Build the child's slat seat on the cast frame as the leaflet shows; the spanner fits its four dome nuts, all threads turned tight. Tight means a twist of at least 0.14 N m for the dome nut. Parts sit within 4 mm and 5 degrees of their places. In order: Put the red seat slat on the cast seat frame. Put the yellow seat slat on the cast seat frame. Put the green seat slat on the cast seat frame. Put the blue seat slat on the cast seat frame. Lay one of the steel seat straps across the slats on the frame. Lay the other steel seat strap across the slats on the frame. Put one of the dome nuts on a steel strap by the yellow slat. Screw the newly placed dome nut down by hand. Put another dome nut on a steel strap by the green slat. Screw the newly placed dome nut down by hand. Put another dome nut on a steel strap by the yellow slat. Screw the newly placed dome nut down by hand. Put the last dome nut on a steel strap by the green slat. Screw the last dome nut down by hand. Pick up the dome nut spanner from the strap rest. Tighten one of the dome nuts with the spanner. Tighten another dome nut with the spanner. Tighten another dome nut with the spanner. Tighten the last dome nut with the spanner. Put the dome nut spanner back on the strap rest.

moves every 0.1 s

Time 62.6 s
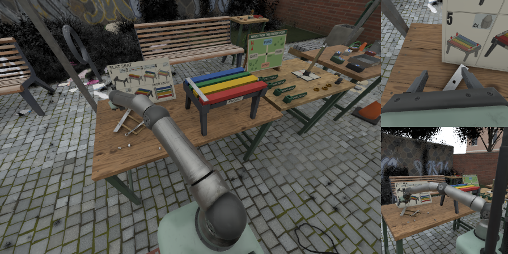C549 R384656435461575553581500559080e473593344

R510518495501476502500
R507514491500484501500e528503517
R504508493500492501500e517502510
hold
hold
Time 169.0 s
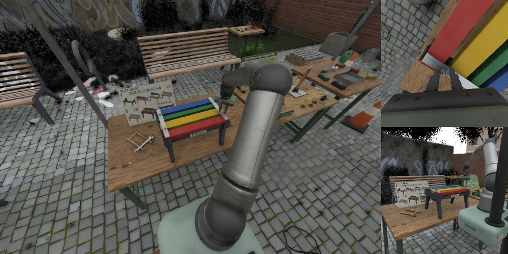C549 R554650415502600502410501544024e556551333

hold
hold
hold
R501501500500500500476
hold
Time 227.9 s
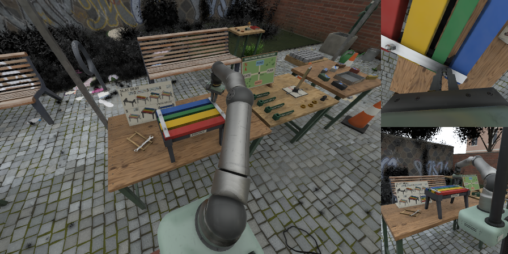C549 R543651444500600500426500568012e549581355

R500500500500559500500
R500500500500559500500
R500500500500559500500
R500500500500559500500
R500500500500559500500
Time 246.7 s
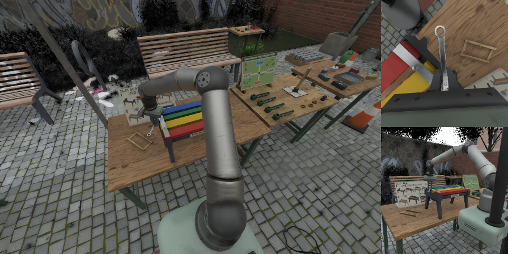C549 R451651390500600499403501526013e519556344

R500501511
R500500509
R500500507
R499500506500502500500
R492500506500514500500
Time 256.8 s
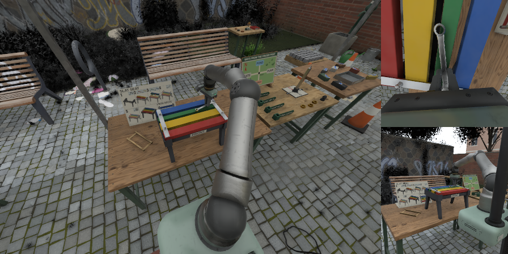C549 R531652435500600499441501581013e549571351

R494500510501521500500
R495500509501518500500
R497500507501511500500
hold
R499500502501502501500
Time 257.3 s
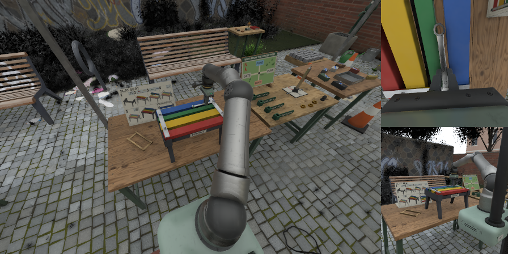C549 R529652439500600499466501594013e545573353

hold
R498499501
R497498498501497500500
R496494493501493500500
R495483486e507482489
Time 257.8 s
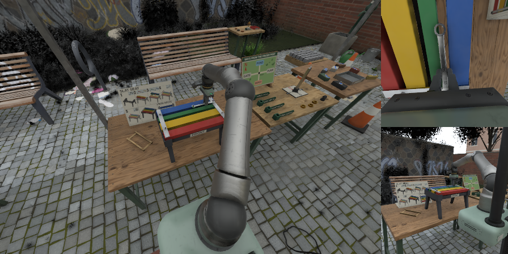C549 R529651438500600500463500593013e546570351

R498475480500500500500
R506481464499504500500
R511493449499505501500
R514506446500505501500
R515515452500504500500
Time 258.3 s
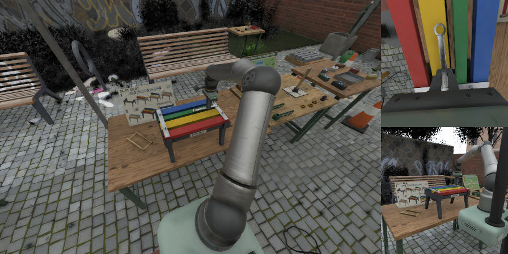C549 R532645417500600501466499594013e553552335

R512518467499503500500
R510516482499502500500
R505510493
hold
R500500500
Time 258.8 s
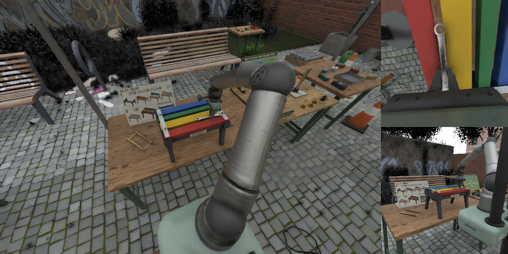C549 R536651407500600500469500595013e555548330

hold
R501500501
R504501503500501500500
R508501504
R508501504
R505500504
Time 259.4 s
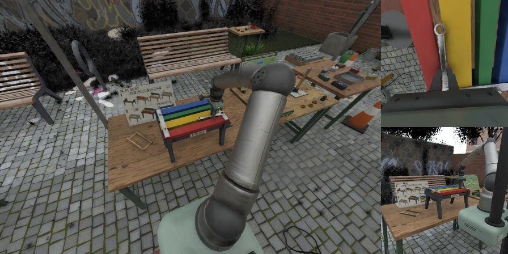C549 R538652408500600500470500595013e556549331

R504500503
R504499502
R504499502
R503500504500502500500
R500500508500513500500
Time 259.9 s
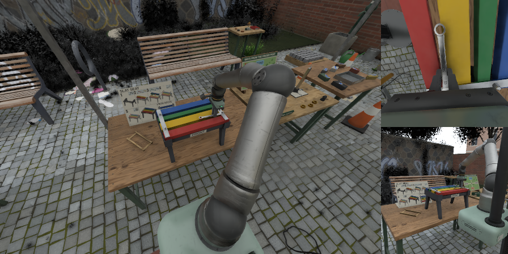C549 R540652410500600500471500596013e557550332

R498500513500524500500
R499500515500528500500
R500500515500528500500
R502500514500527499500
R503500514500526499500e495507508
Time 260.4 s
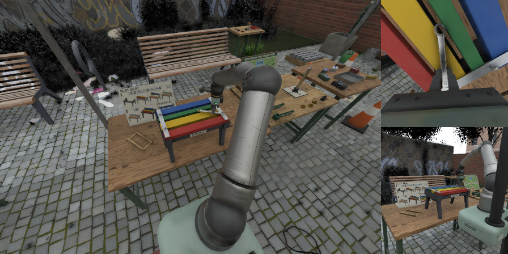C549 R540652417500600499521501598013e552553337

R504500513501525500500
R505500512501523500500
R505500510501520500500
R505500509501517500500
R504500506501511499500
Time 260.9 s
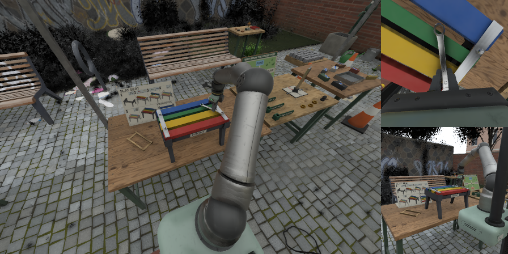C549 R542652423500600499557501582013e550556341

R502500503
hold
hold
R504500506500511500500
R507500509500520500500
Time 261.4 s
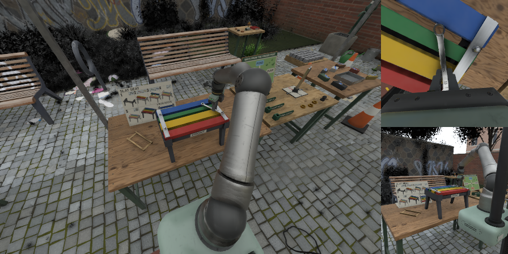C549 R542652423500600499561501579013e549557342

R506500507501515500500
hold
hold
R498499502501498500500
R493496501501494500500
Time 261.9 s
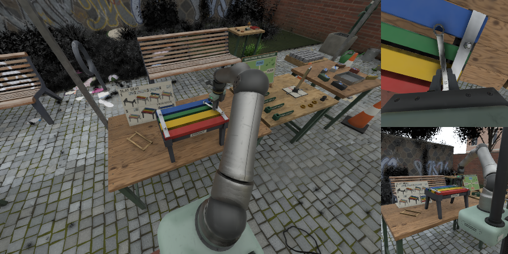C549 R544652425500600499572501569013e548558343

R482491500501496500500
R472487498500502500500
R458489490499509500500
R450492486500513500500
R446496484500515500500
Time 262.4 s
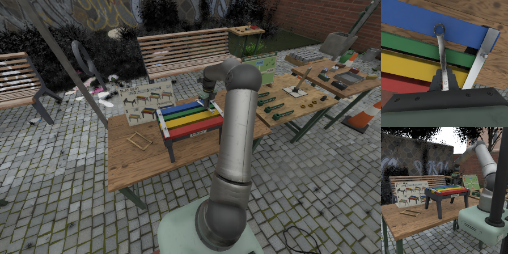C549 R526647422500600500578500563013e539553340

R447498484500516500500
R446499484500517500500
R447500484499519500500
R447501483499519501500e475496495
R447502483500518501500e475497495
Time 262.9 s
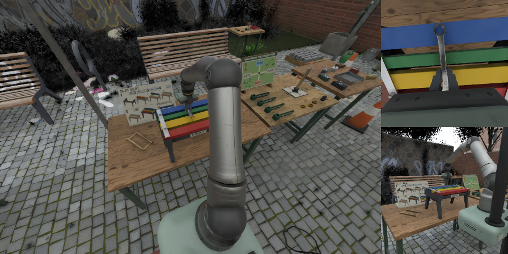C549 R499647414500600499593500537013e524548337

R447503483500518500500e473498495
R447504483500517500500e472500496
R451506483500514500500
R458506484500512500500
R469507486500508500500
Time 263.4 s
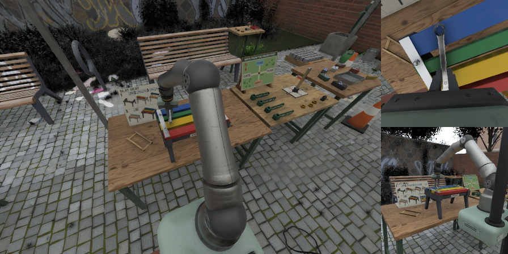C549 R469649404500600499600500505013e509549335

R481508490500505500500
R492505495
hold
hold
R500500495500499500500
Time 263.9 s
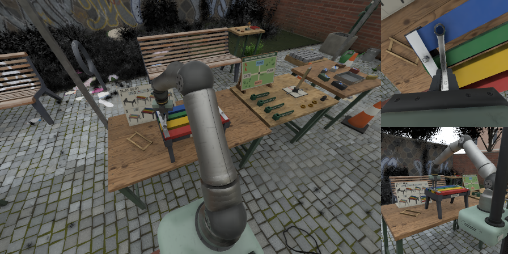C549 R464652401500600499600500500013e506549334

R500501490501498500500
R500500491
R501499494
R501500495
R501500496
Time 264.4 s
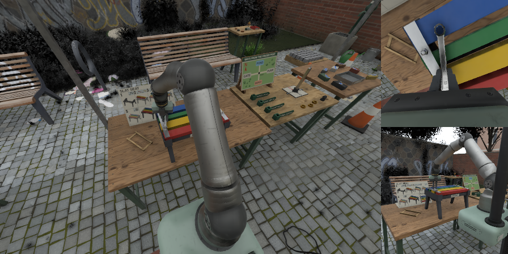C549 R464652397500600500600500502013e506546332

R501500496
R502500496500502500500
R507499497500513500500
R513499498500524500500
R514500497500528500500
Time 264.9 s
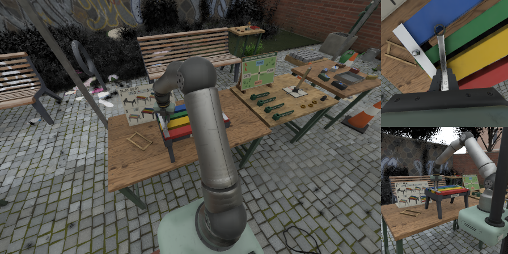C549 R467652396500600500599500489013e506544329

R514500496499528500500
R513500495499527500500
R512499494500526500500
R511499493500525499500
R510499492500523500500
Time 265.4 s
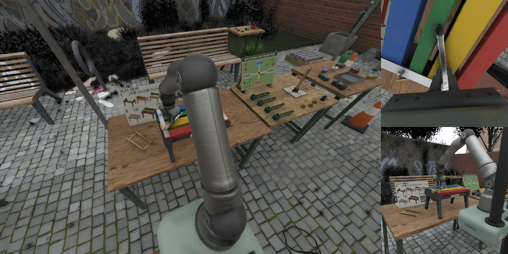C549 R475652393500600500578500438013e506541325

R508499492500521500500
R506499493499517500500
R504499495499510499500
hold
hold
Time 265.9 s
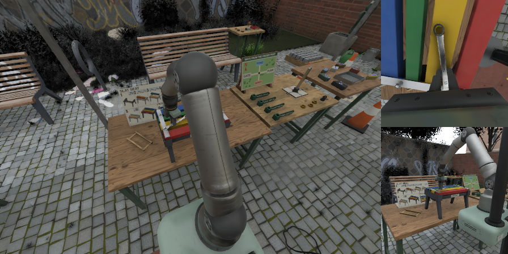C549 R477652390500600501561501421013e505539323

R502497504499498500500
R501493509499493500500
R491485510500487500500
R477481505500481500500
R463480502501475501500
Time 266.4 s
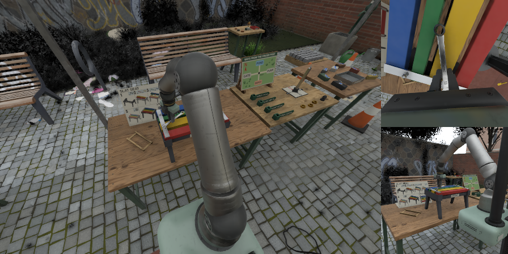C549 R475648393500600499572499431013e505540324

R457483500500470500500e494505504
R455488500500467500500
R456493500500466500500
R458497500500466500500
R460500500500466500500
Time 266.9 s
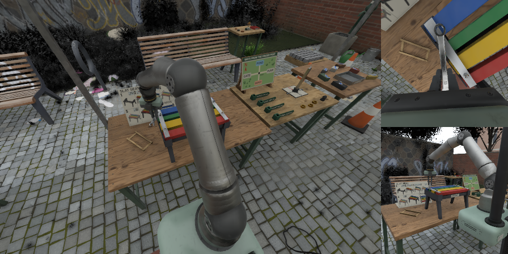C549 R449641394500600500599500489013e499545328

R461504501500465501500
R462508501500465501500
R465513502500465500500
R467517502501465500500
R470522502501465500500
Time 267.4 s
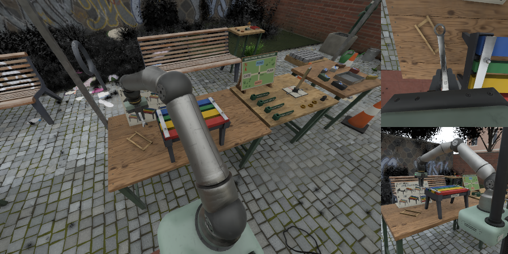C549 R429646394500600500584500554013e491557335

R474525502500465500500
R478529503500465501500
R481532503500465501500
R486534503500465500500
R489535504501465500500
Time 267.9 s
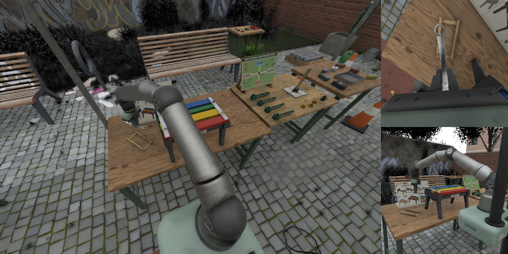C549 R418663396500600499532500595013e484573343

R493536504501465501500
R495538504500466500500
R498540504500466500500
R500542503500465500500
R503543505500466500500e504532511
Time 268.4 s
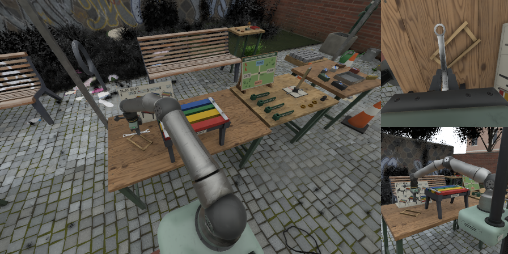C549 R415684398500600500467500594013e481589349

R504544504500467500500
R506543504500470501500
R506540504501474501500
R506533503501480500500
R505525502500486500500
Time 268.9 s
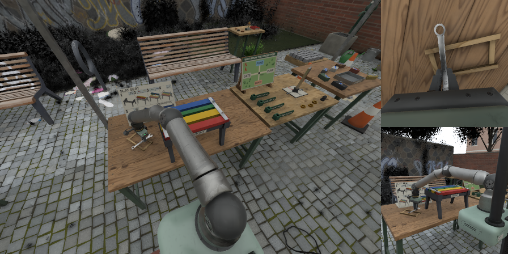C549 R418707400500600500424500565013e483605353

R503516501500492500500
R501510501
R500505500
R500503500
hold
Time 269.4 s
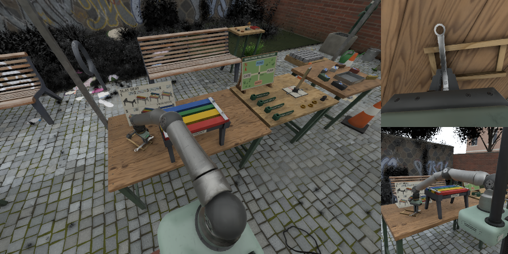C549 R419712400500600500419500559013e482609353

hold
R500500500500500500515
hold
hold
hold
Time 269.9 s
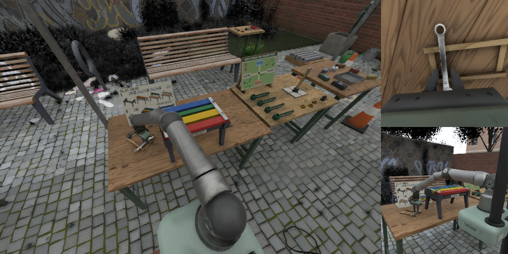C549 R419712401500600500419500559028e482610353

hold
R501493499501501499500
R503481499503503498500
R509470497507507494500
R519465494512512489540
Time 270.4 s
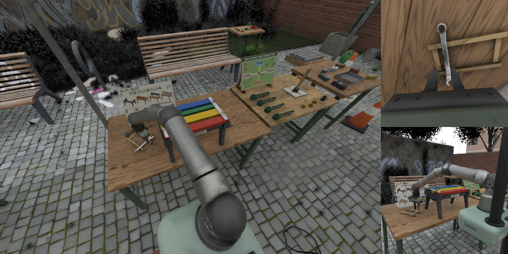C549 R422703399507599508424500565028e482600352

R525464492516515485540
R528466492517517482540
R529468492516518480533
R530469491514518479500e481486479
R532470490512517480500e484491483
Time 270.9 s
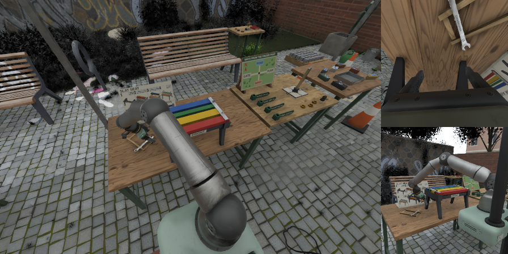C549 R438685395545585527449500586100e472581339

R533472490511515480500e486494485
R529479491508512483500e490498490
R524489495505509488500e494501495
R520498500502505493500
R518504503
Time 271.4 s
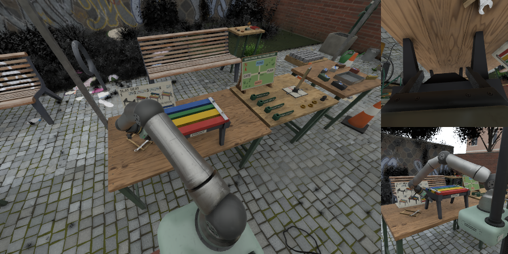C549 R451678392567570526464500593100e468580335

R516506505
R513503505
R508501503
hold
hold
R500499501
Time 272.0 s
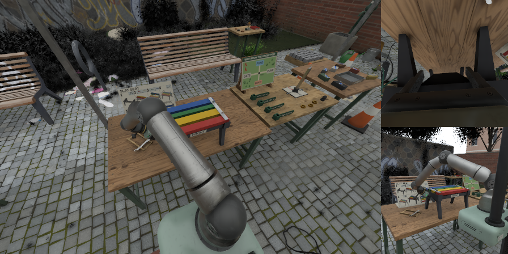C549 R456679394567570526464500593100e470579336

R502493502
R505488502
R508490503
R513490505
R517490507
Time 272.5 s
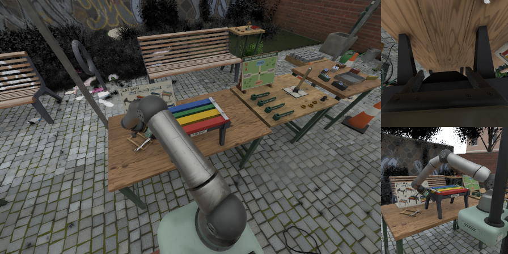C549 R457678394566571526464500593099e472576336

R521490509
R502499499500500500500 B500500500
hold
hold
hold
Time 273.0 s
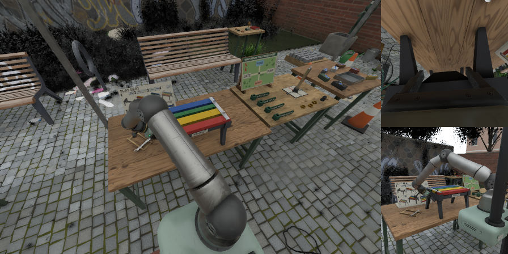C549 R457678394565571526464499593100e472576336

hold
R504495502500500499500
R509491505501500498500
R511493505
R515493507
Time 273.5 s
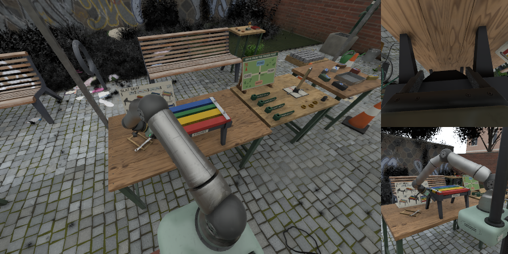C549 R459677394566571526464500593100e473575336

R519493509
R523493511
R529493514
R531493516
R530493516
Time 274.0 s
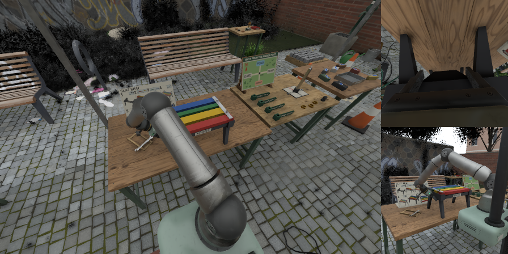C549 R464677397565571526464500593100e476574337

R528493514
R527493514
R528493514
R529493515
R530493515
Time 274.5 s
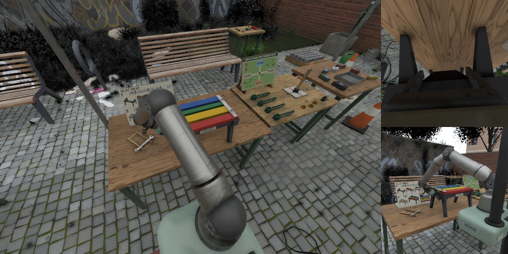C549 R472677400565571525464500593100e480572339

R529493515
R529493515
R528493515
R529493514
R529493514
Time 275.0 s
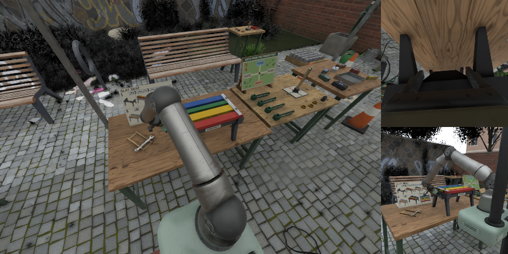C549 R480677405565571525464500593100e484571341

R530493515
R529493515
R529493514
R529493514
R529493514
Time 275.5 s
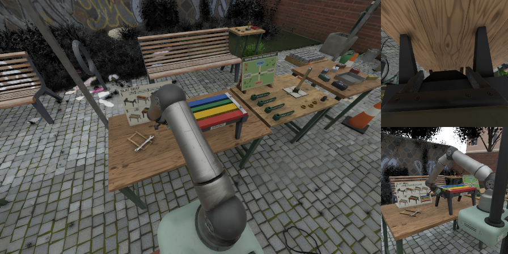C549 R490677409565571525464500593100e488570343

R530493515
R530493515
R530493514
R529493514e514497505
R529493514
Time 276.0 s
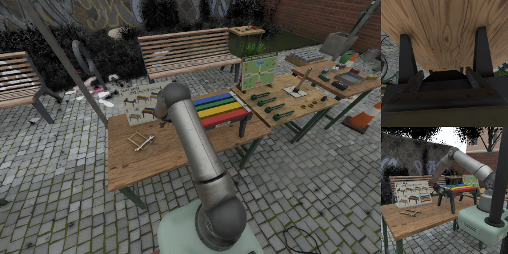C549 R497677413566571525465500594100e492570345

R530493514
R530493514
R530493514
R530493514
R530493514
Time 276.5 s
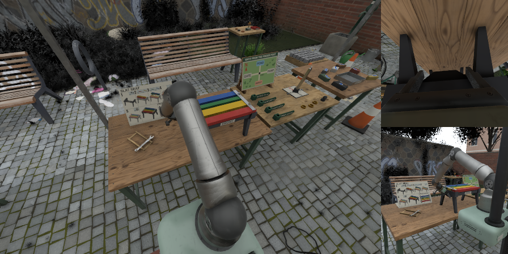C549 R507677418566571525465500594100e496570347

R530493514
R530493514501498498500
R530493514
R530493514
R530493514
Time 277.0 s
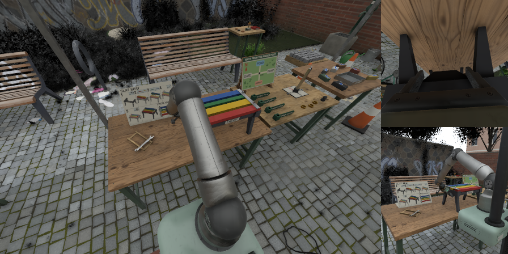C549 R515677422565571525464500593100e500570349

R530493514
R530493514
R530493514
R530493514
R530493514
